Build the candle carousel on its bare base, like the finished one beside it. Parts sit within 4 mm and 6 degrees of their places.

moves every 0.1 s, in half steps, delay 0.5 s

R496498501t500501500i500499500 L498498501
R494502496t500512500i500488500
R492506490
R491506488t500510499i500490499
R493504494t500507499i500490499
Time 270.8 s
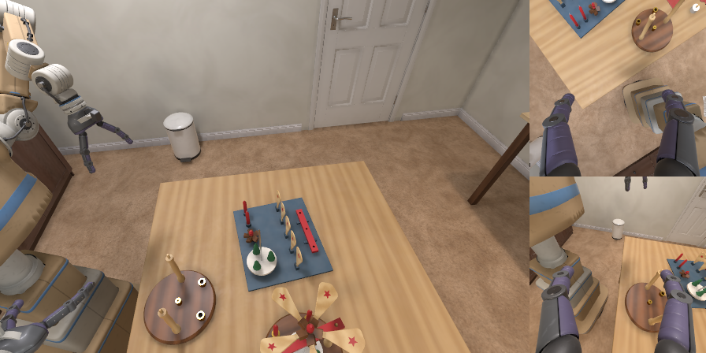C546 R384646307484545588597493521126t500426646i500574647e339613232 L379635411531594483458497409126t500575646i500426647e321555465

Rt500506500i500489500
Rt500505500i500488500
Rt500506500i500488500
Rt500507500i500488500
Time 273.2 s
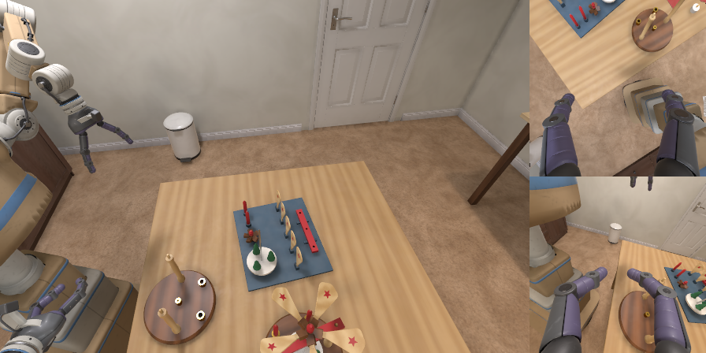C546 R383656318487538591596481522029t500476647i500522647e338624233 L379635411530594483458497409126t500575646i500426647e322555465

R520494535531540490500e438596528
R527490515530548495500e426592531
R532490490529554502500e416584532
R537496462529562508500e402580535
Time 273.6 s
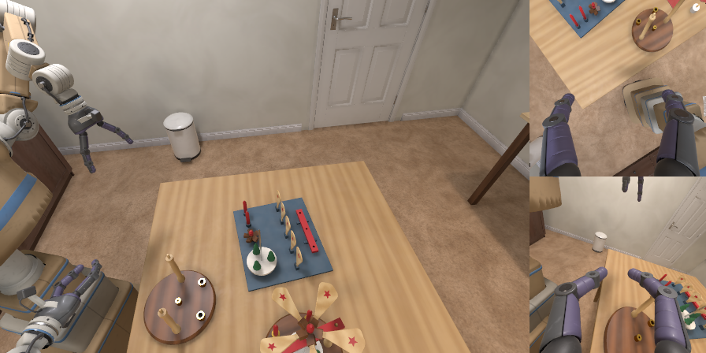C546 R384661333501523597594467507030t500476647i500523647e334641236 L379635411530594483458497409126t500575646i500426647e322555465

R535508435527566513500e393570539
R529522408522570517500e387558539
R518538386517570523500e385546540
R503554368514570531500e383534541
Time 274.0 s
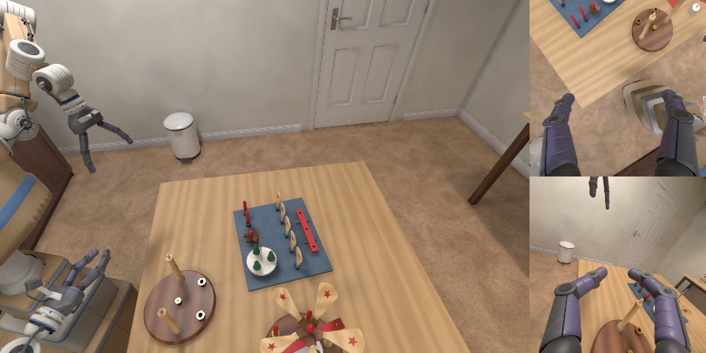C546 R390659339531503595589464472030t500476647i500523647e322660242 L379635411530594483458497409126t500575646i500426647e322556465

R485566356512570536500e384522543 L497496499
R464576351510568537500e385508542
R445582352508564538500e389498540
R424582353504560539500e395488538 L497498499
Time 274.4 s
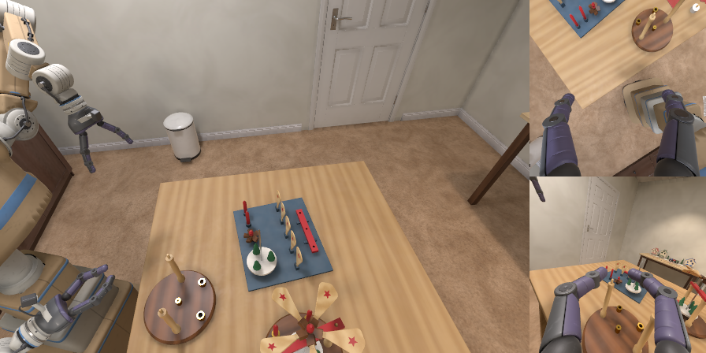C546 R398662323572494570568481429030t500476647i500523647e301675249 L379635411530594483458497409126t500575646i500426647e322555465

R412576365502556538500
R405566380501550536500
R399560393503546535500
R404546411501540530500
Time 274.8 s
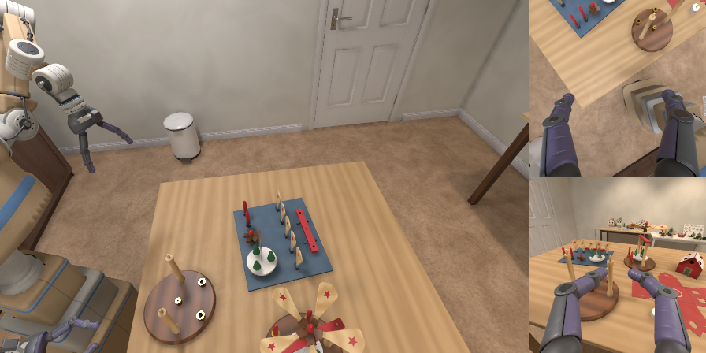C546 R394678291595512528528501404030t500476647i500523647e276680257 L379635411530594483458497409126t500575646i500426647e322555465

R410536427499532526500
R423526444500526522500
R440516456500520517500
R456510470499514513500
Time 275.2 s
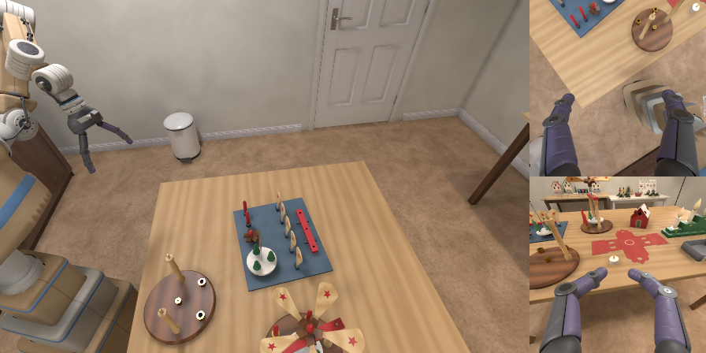C546 R375694263592538492489505401030t500476647i500523647e255675263 L379635411530594483458497409126t500575646i500426647e322555465

R475504484498508507500
R491502493
hold
R500498500
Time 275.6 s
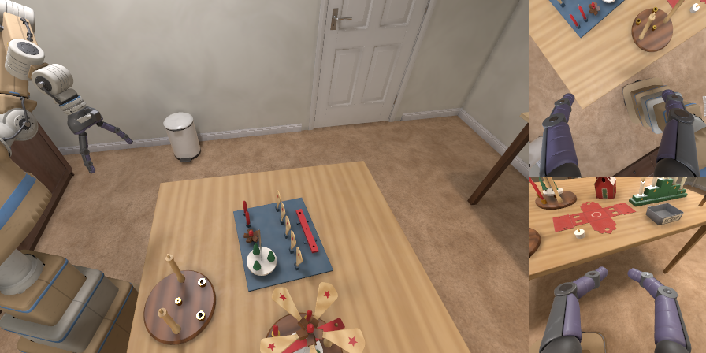C546 R357702248580554474467502405030t500476647i500523647e243669267 L379635411530594483458497409126t500575646i500426647e322555465

hold
R498496501 L498496501
R500486500e500492506 L498486501e501490502
R500470500e502476510 L497470499e503474501
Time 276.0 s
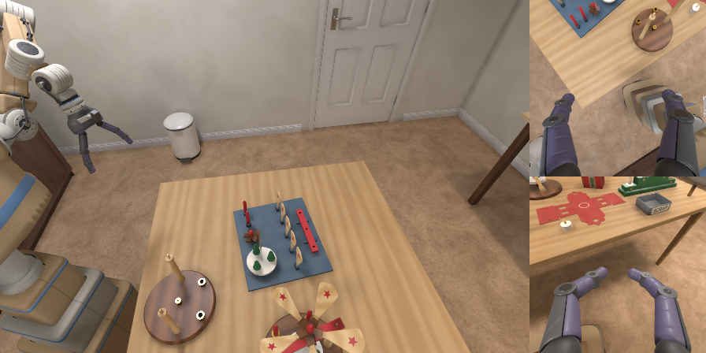C546 R352704245576557469463500407030t500476647i500523647e240668268 L379635411530594483458497409126t500575646i500426647e322555465

R498456501e501462508 L497456499e501460502
R498448501e500458506 L498448501e498456501
R497446499e500458504 L498446501e496456500
R499450498e501460504 L497450499e497458499
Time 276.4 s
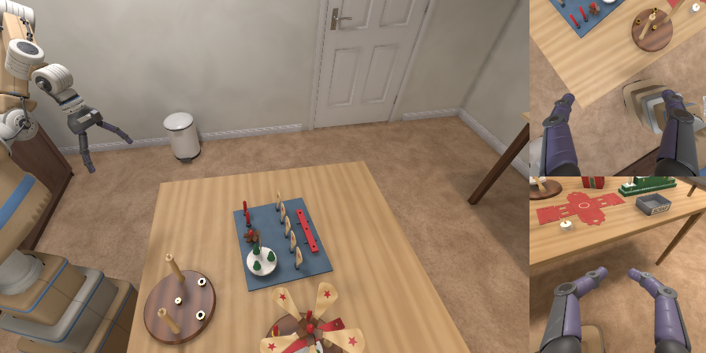C546 R352703245576557469463500407030t500476647i500523647e241668269 L379635411530594483458497409126t500575646i500426647e322555465

R500456500e500462506 L497456499e502458499
R498464501e501462508 L499462498e504460500
R498474501e500464511 L500472500e509464501
Re501480508
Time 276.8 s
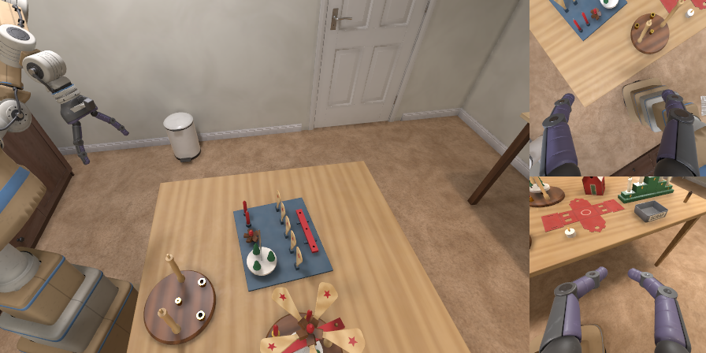C546 R353694245576557469463500407030t500476647i500523647e241661270 L379625411531594483458497409126t500575646i500426647e322548465

hold
hold
L497496499
R497496499
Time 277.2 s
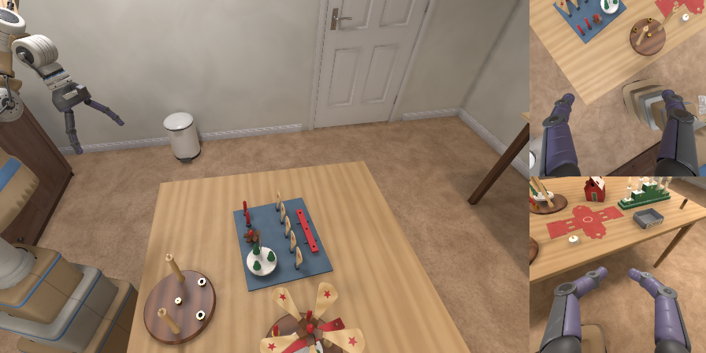C546 R352685245576557469463500407030t500476647i500523647e241652272 L379616411531594483458497409126t500575646i500426647e322539465

hold
B499502500
B498506500
B497510499
B496514499
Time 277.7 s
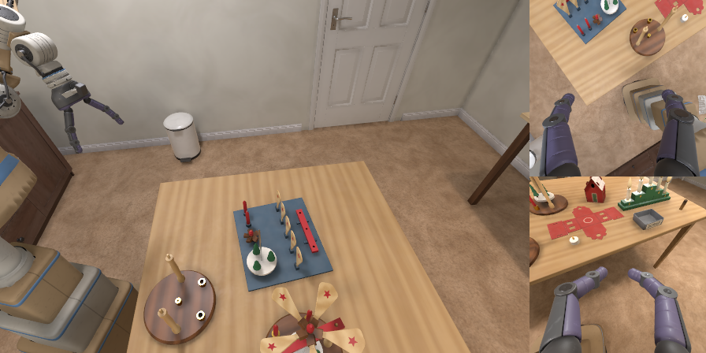C546 R353685245576557469463500407030t500476647i500523647e241650273 L379616411530594483458497409126t500575646i500426647e323537465

B495517499
B494520498
B493524498
B492527498
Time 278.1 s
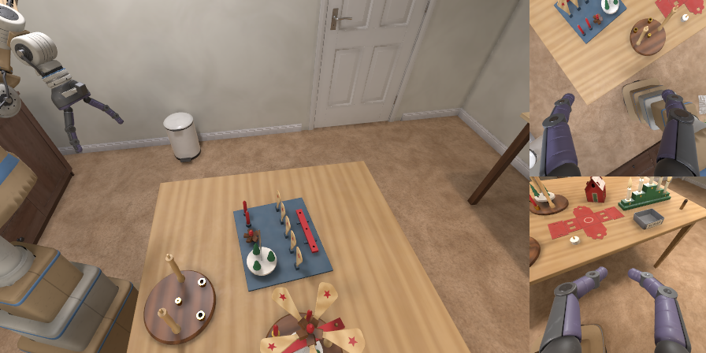C546 R352685246576557470463500407030t500476647i500523647e241650274 L379616412530594483458497409126t500575646i500426647e322537466

B491531498
B490535497
B490536497
B489540497
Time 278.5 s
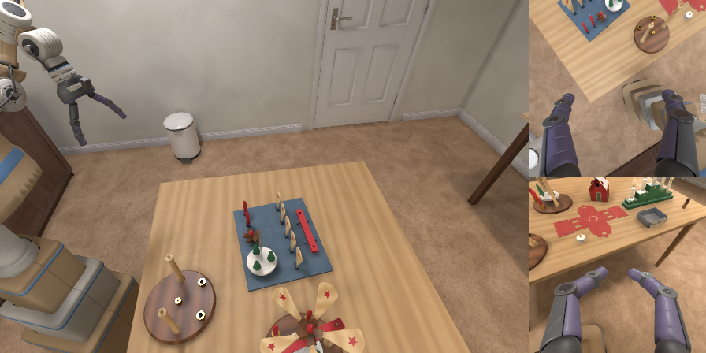C546 R351685254576557469462500407030t500476647i500523647e240650281 L378616420530594483458497409126t500575646i500426647e322537473

B488544497
B486546497
B486547496
B485551496
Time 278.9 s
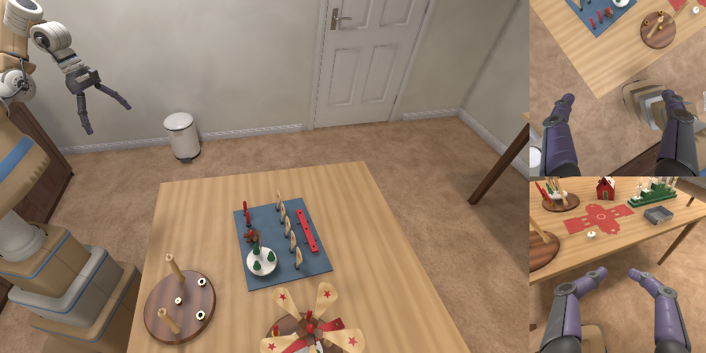C546 R349684267576557469462500408030t500476647i500523647e238650295 L378616433530594483457497410126t500575646i500426647e322537487

B485552496
B485553496
B484555496
B483557496
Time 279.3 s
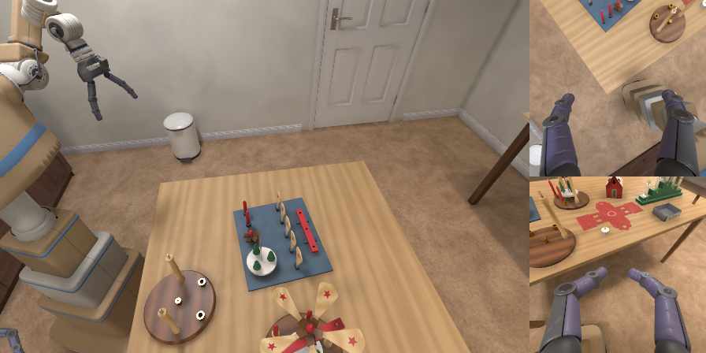C546 R347685286575557468461500408030t500476647i500523647e236650314 L377616452530594482456497410126t500575646i500426647e322537505

B483558496
B484558496
B483559495
B482561495
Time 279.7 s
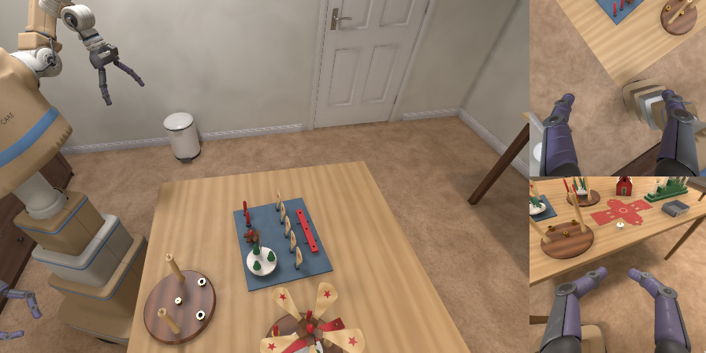C546 R344685309575557467460500408030t500476647i500523647e234650337 L376616474530594482455497411126t500575646i500426647e322537527

B482561495
B483561496
B483560496
B483561495
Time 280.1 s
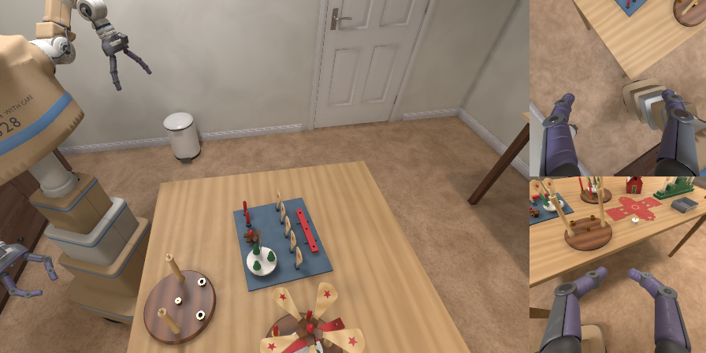C546 R342684334575557466459500409030t500476647i500523647e232650364 L376616499530594481454497411126t500575646i500426647e322537552

B483560495
B483558496
B483557496
B484556496
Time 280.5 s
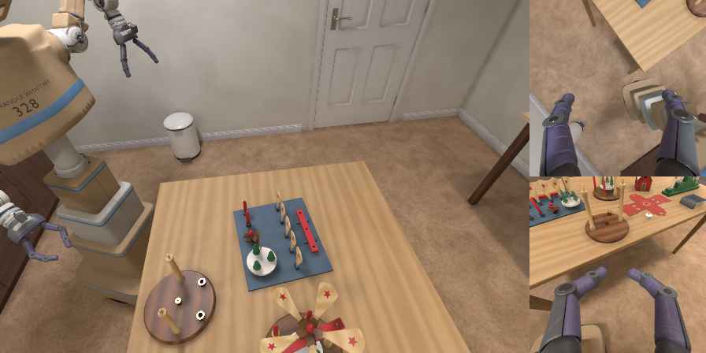C546 R339684360574557465457500410030t500476647i500523647e230650391 L375616525529594481453497412126t500575646i500426647e322537579

B484554496
B485551496
B486550496
B486548496
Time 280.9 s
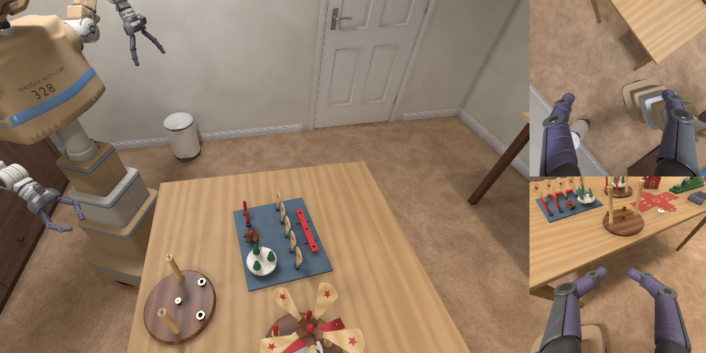C546 R337684386574557464456500410030t500476647i500523647e228650418 L376616550529594481452497412126t500575646i500426647e323537605

B487545497
B488542497
B489540497
B489537497
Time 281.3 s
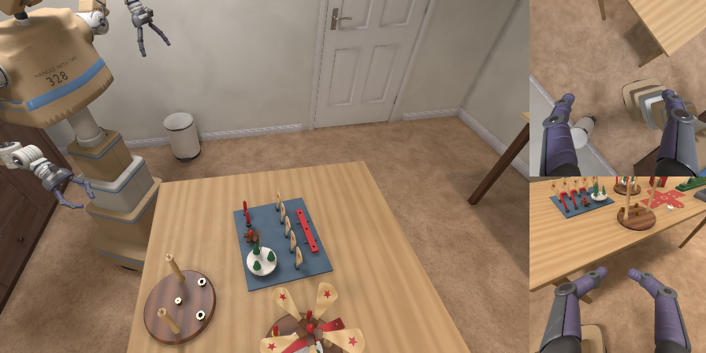C546 R336684409573557463455500411030t500476647i500523647e227650443 L376616572529594480451497413126t500575646i500426647e324537628

B490534497
B491531498
B492528498
B493524498
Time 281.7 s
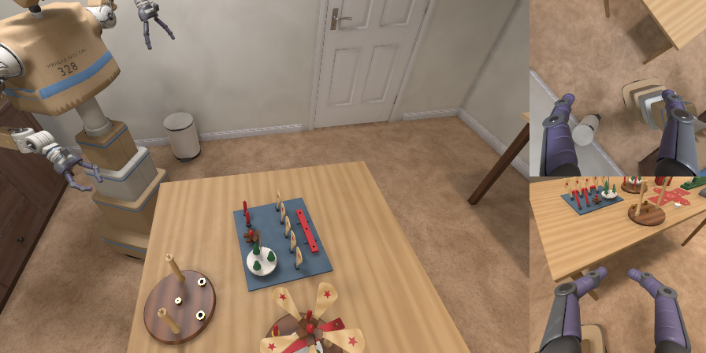C546 R335684428573557462454500411030t500476647i500523647e226650464 L377616591529594480450497414126t500575646i500426647e326537648

B494520498
B495517499
B496514499
B497510499
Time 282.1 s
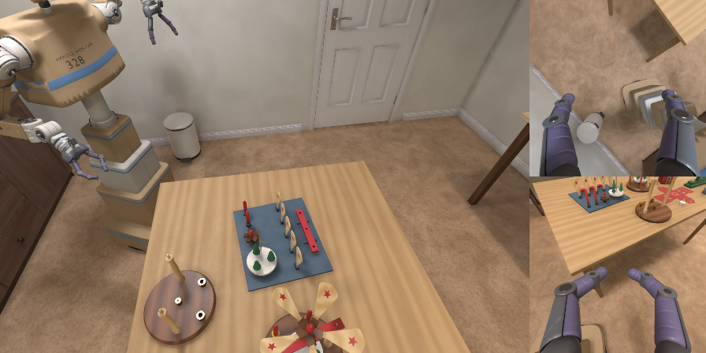C546 R334684443572557462453500411030t500476647i500523647e226650480 L377616606529594480449497414126t500575646i500426647e327537664

B498506500
hold
B502501499
B505502498
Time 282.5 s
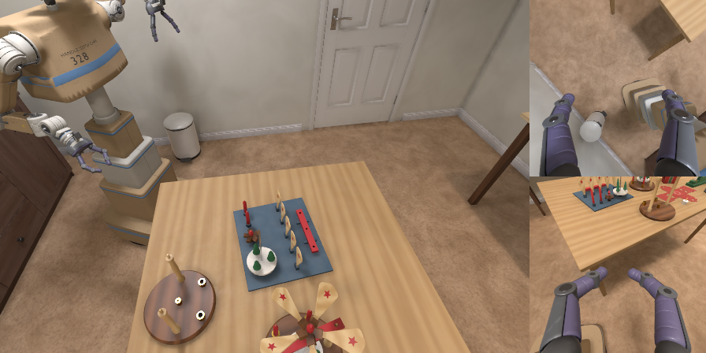C546 R334684451572557461453500412030t500476647i500523647e226650490 L378616613528594480449497414126t500575646i500426647e327536673

B509503497
B512505496
B516506495
B520508494
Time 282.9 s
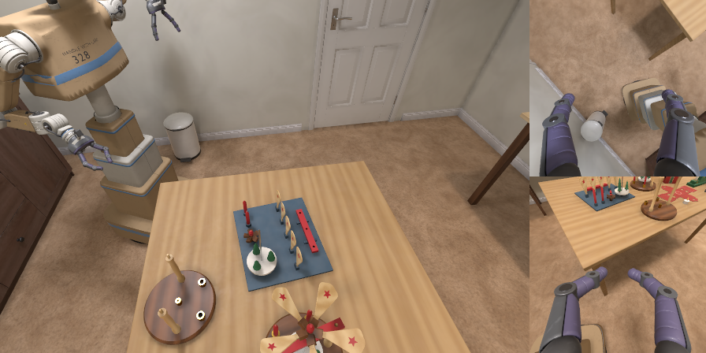C546 R333684454572557461453500412030t500476647i500523647e226650493 L378616616528594480449497414126t500575646i500426647e327537676

B524509492
B527510491
B529511490
B533513489
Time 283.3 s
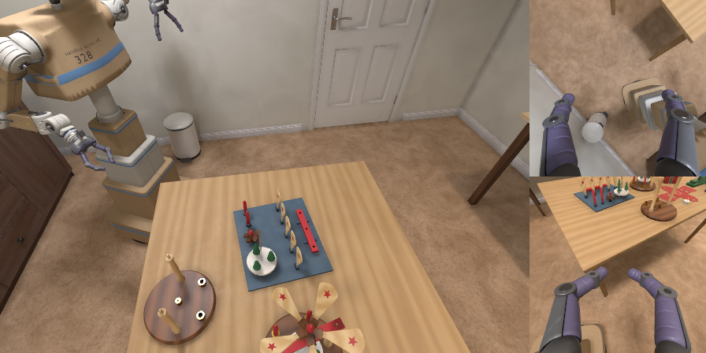C546 R337684453572557461452500412030t500476647i500523647e229650494 L382616615528594479448497415126t500575646i500426647e332537676

R500498500 B537514488
B540515488
B542517487
B544518486
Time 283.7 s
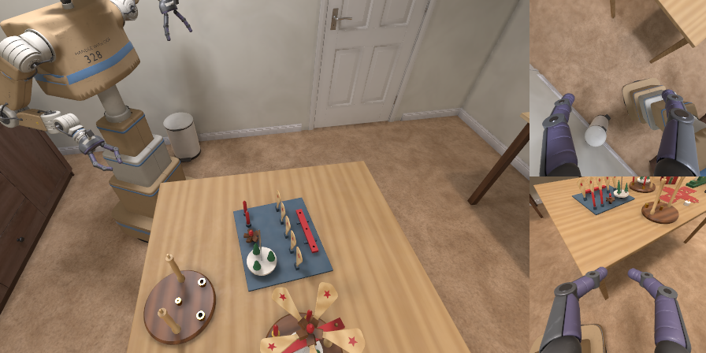C546 R345684453571557459450500413030t500476647i500523647e237650496 L395616613528594479446497416126t500575646i500426647e345537675

B547518484
B549518484
B550519484
B553520483
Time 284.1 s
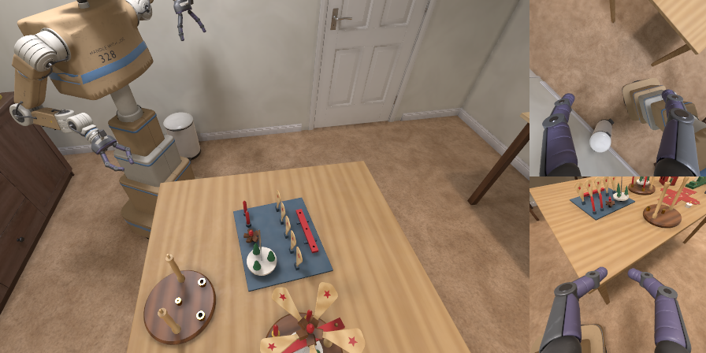C546 R358684452569557457447500415030t500476647i500523647e251650498 L413616610527594478443497418126t500575646i500426647e365537674

B554520482
B555521482
B556521482
B557522482
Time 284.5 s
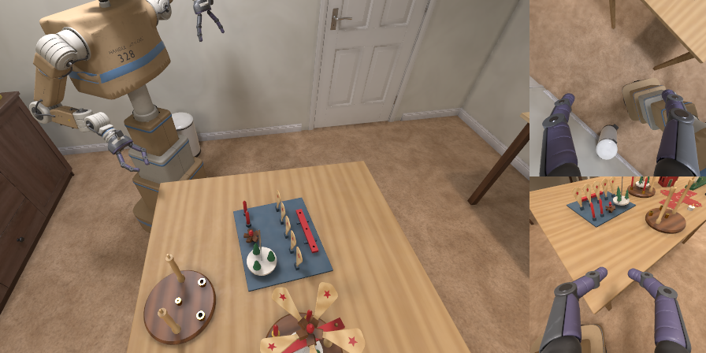C546 R374684450567557453443500418030t500476647i500523647e269650501 L437616606526594477439497421126t500575646i500426647e390537672

B559522481
B557522481
B559522481
B559522481
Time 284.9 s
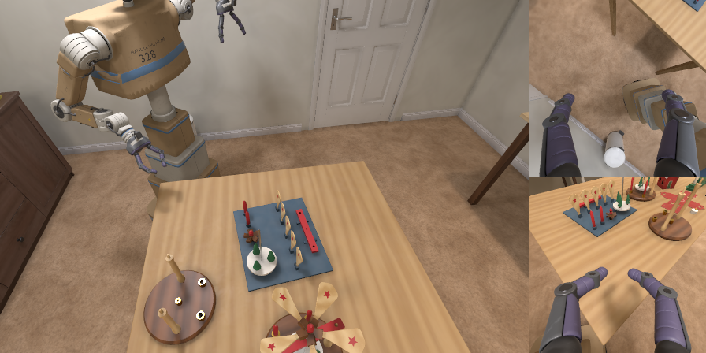C546 R393684446565557450439500421030t500476647i500523647e290650503 L464616599525594475435497424126t500575646i500426647e420537667

B558522481
B557522481
B555521482
B555521483
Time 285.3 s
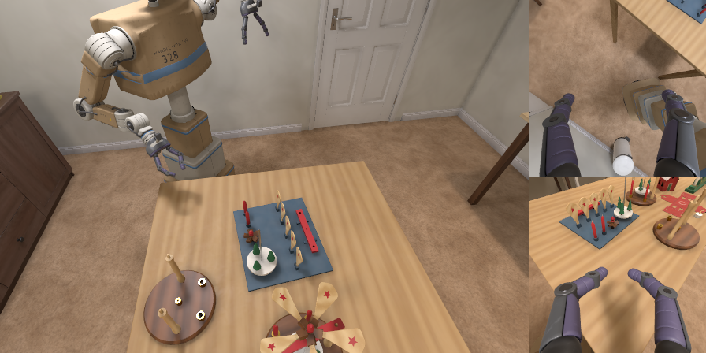C546 R413684442562557446435500424030t500476647i500523647e313650504 L492616590523594474431497428126t500575646i500426647e452537661

B554520483
B552520483
B550519483
B548518484
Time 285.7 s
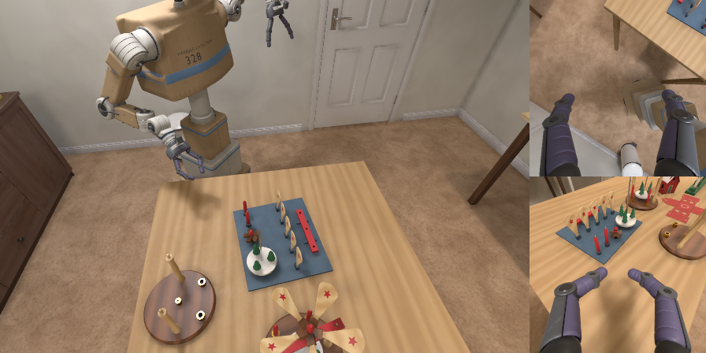C546 R432684436559557443430500428030t500476647i500523647e336650504 L519616580522594473427497432126t500575646i500426647e484537653

B547518485
B543516486
B541516487
B538515488
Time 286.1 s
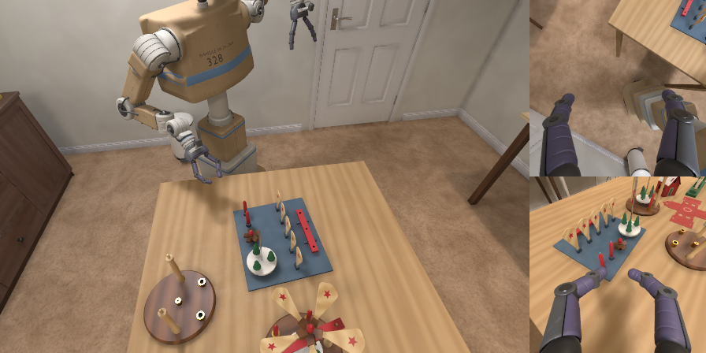C546 R450685430556557440427500432030t500476647i500523647e358650503 L544616569520594472424497435126t500575646i500426647e512537643

B535514489
B532512489
B529511490
B526510491
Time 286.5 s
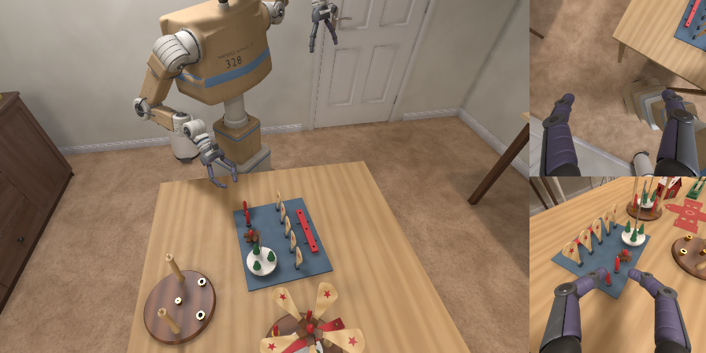C546 R464684424553557438424500435030t500476647i500523647e376650501 L565616559519594471421497439126t500575646i500426647e537537634

B523509493
B519507494
B515506495
B511505496
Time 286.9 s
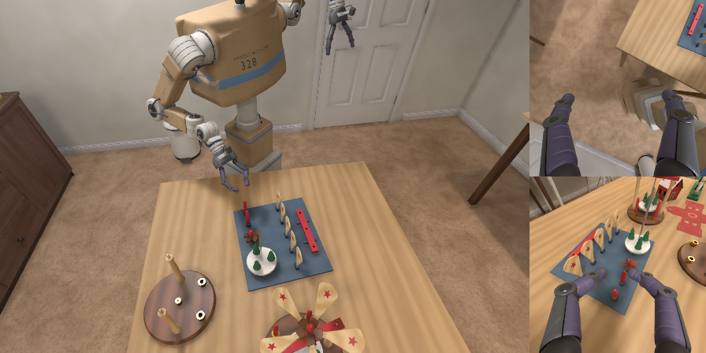C546 R475684419551557436422500438030t500476647i500523647e390650499 L580616550518594470419497442126t500575646i500426647e555537627

B508503498
B504501499
hold
hold
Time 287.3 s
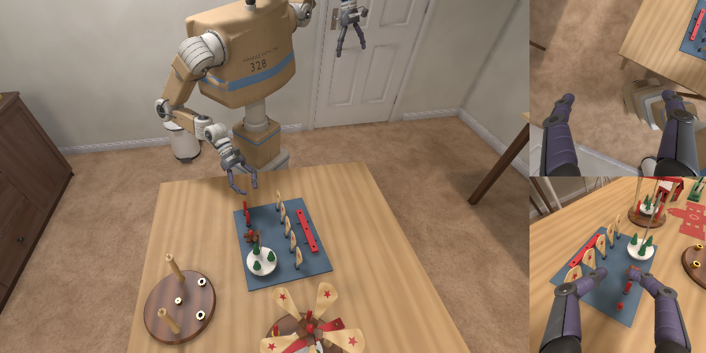C546 R482684415550557435421500439030t500476647i500523647e399650497 L589616545517594470418497443126t500575646i500426647e567537621

hold
hold
hold
R490508512500502500500
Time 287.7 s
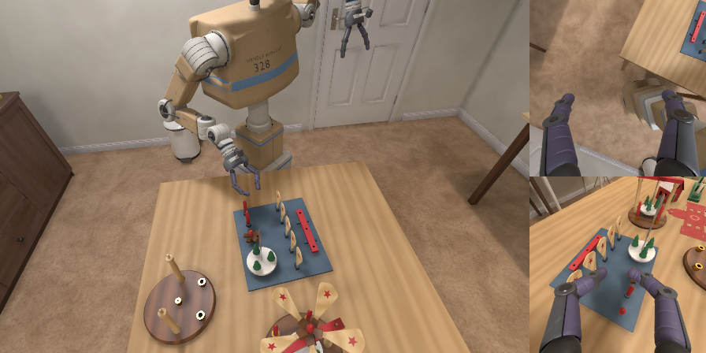C546 R484684414549557435420500440030t500476647i500523647e402650496 L592616543517594470417497444126t500575646i500426647e572537619

R477518528500506500500
R464532546500510500500
R458544557500514500500
R455552556500516500500
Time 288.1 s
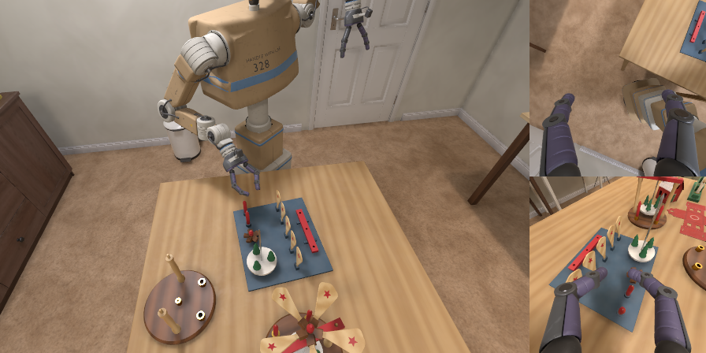C546 R483684415549557435420500440030t500476647i500523647e402650496 L592616543517594470417497444126t500575646i500426647e572537619

R458558548500516500500
R473556525500514500500
R488552502500514500500
R501540485500510500500
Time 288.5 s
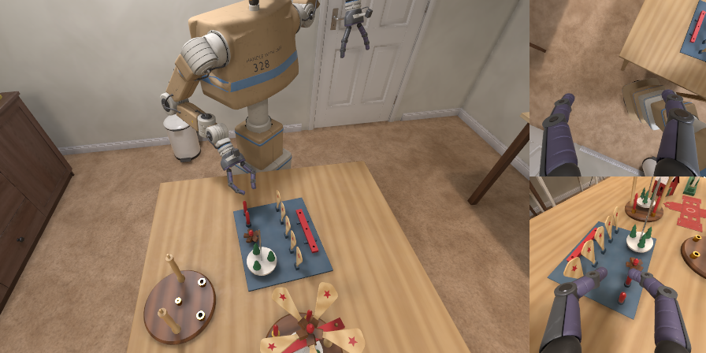C546 R478690421546558432417500444030t500476647i500523647e403647505 L592616543517594470417497444126t500575646i500426647e572537619

R507526478500508500500
R505512485
hold
hold
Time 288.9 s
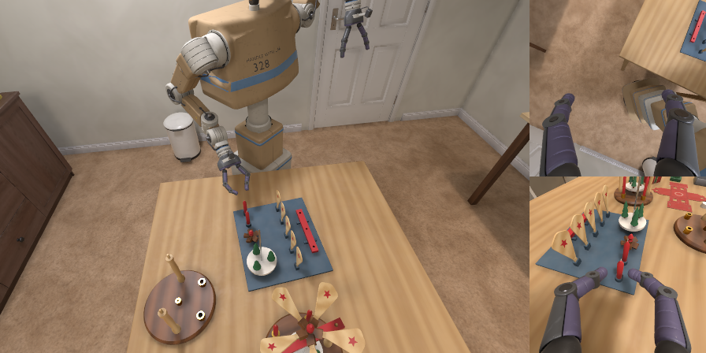C546 R471702429538557428412500453030t500476647i500523647e407642518 L592616543517594470417497444126t500575646i500426647e572537619

hold
hold
hold
R499500498
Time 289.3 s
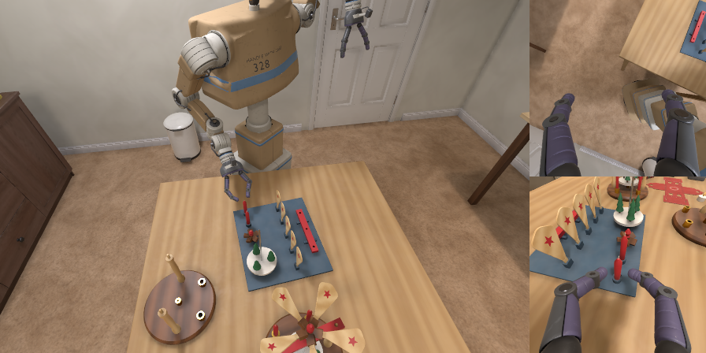C546 R472707426535557426409500458030t500476647i500523647e412647517 L592616543517594470417497444126t500575646i500426647e572537619

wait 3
R502506489
R507514480
R508514477
R505512481t500506499i500495500
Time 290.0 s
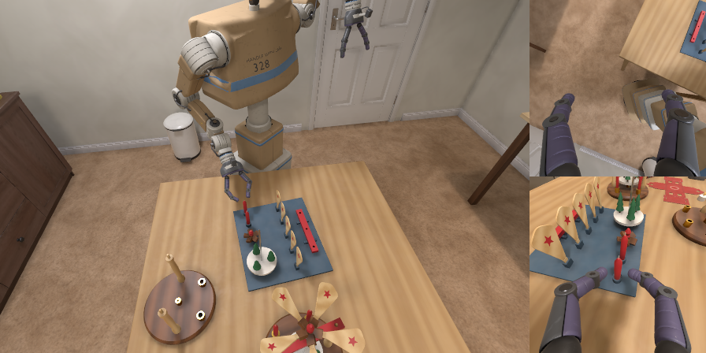C546 R472707426535557426409500458030t500476647i500523647e412647517 L592616543517594470417497444126t500575646i500426647e572537619

R503508486
R503506490t500506500i500495500
Rt500505500i500495500
Rt500505500i500495500
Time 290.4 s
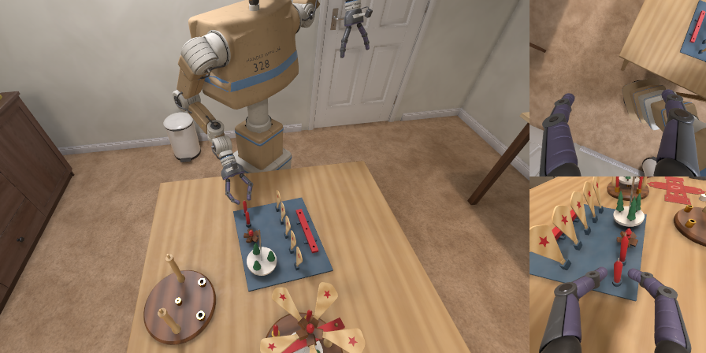C546 R473709423535557426409500458030t500476647i500523647e413649515 L592616543517594470417497444126t500575646i500426647e572537619

Rt500505500i500495500
Rt500505500i500495500
Rt500502499i500496498
Rt500507496i500487494
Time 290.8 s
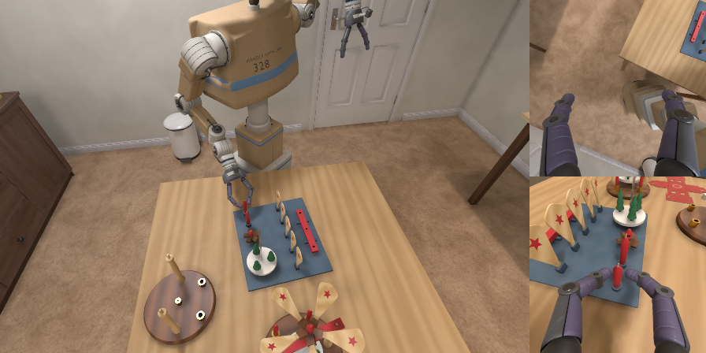C546 R474711421535557426409500458018t500483646i500518647e415651512 L592616543517594470417497444126t500575646i500426647e572537619

Rt500513493i500480490
Rt500515493i500479490
hold
hold
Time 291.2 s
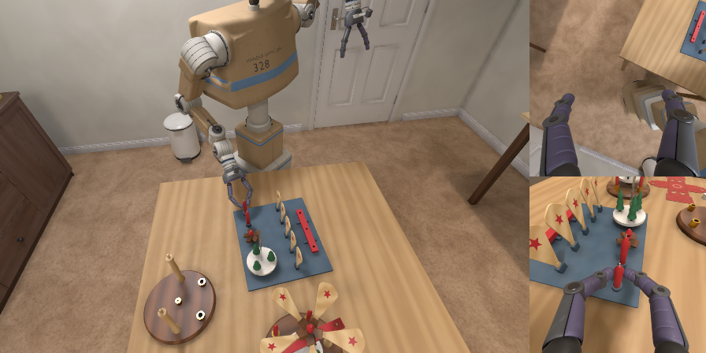C546 R474711421535557426409500458011t500487647i500515647e415651512 L592616543517594470417497444126t500575646i500426647e572537619

R498482501
R499464496
R495448482500502500500
R488438464500506500500
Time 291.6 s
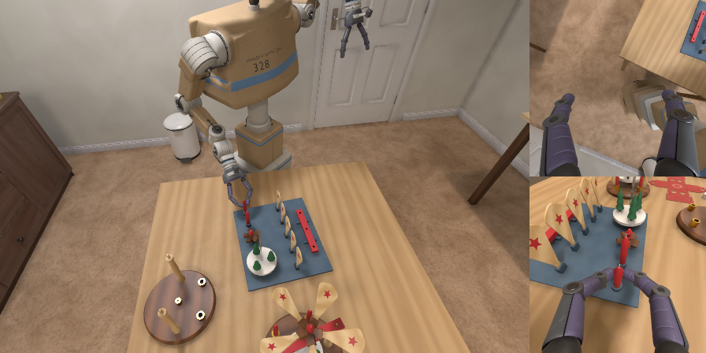C546 R474711421535557426409500458008t500488645i500513646e415651512 L592616543517594470417497444126t500575646i500426647e572537619

R482436441500510500500
R477440419500512500500
R474448409500514500500
R472454404500516500500
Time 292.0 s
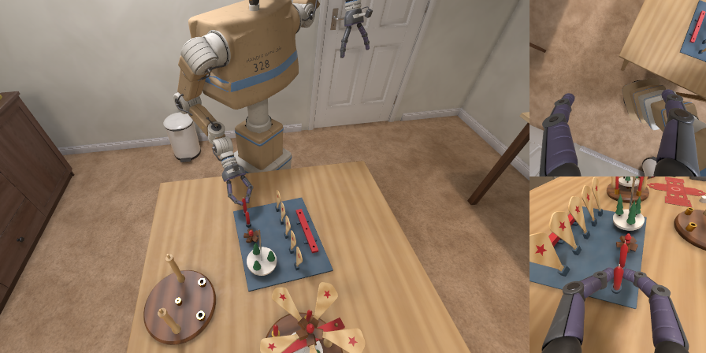C546 R474707420534558426409500458008t500488645i500513646e414650513 L592616543517594470417497444126t500575646i500426647e572537619

R472462404500516500500
R471466402500516500500e502518409
R470472400500516500500e505512408
R470478400500516500500e511508412
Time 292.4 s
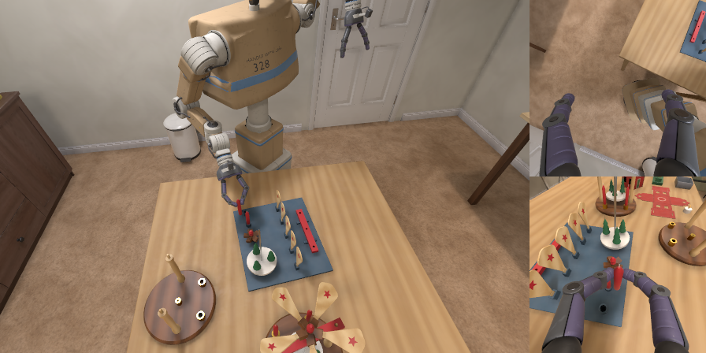C546 R470694406529558424406500465008t500488645i500513646e413653507 L592616543517594469417497444126t500575646i500426647e572537619

R469482396500518500500e520506413
R469486396500516500500e525502415
R469492398500516500500e531498418
R471498402500516500500e532494421
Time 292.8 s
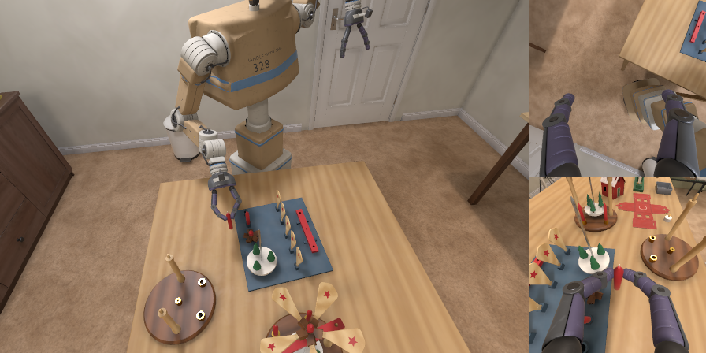C546 R464687385520558421403500476008t500488645i500513646e414658489 L592616543517594470417497444126t500575646i500426647e572537619

R469504398500516500500e535488418
R471510397500516500500e537482417
R472518404501516502500e538476419
R472526404499514503500e541470418
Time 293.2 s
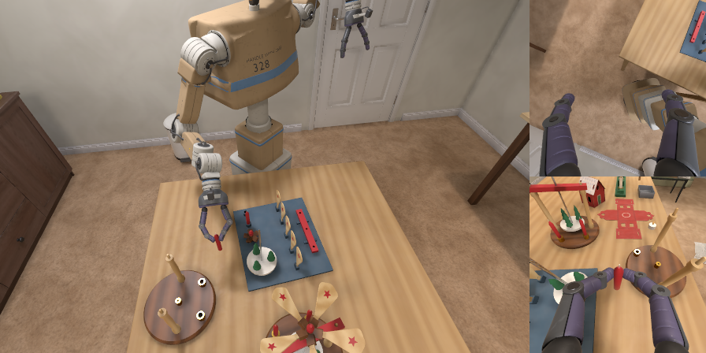C546 R458684363510558419401500487008t500488645i500513646e418659471 L592616543517594470417497444126t500575646i500426647e572537619

R475536411498512501500e545464423
R478544425500510500500e549460428
R487542454500506500500e538470449
R494534483e524484474
